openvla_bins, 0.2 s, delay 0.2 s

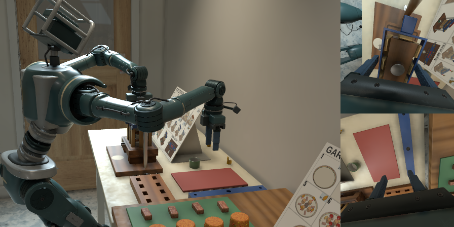R 154 114 1432, -2 97 26, 29 25 -92, 56. L -137 31 1707, -2 97 25, 96 -5 28, 98. Base. Camera 658, 3 -97 -26

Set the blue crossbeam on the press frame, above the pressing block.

135 146 127 127 128 129 131 125 110 132 128 128 128 226 128 128 128
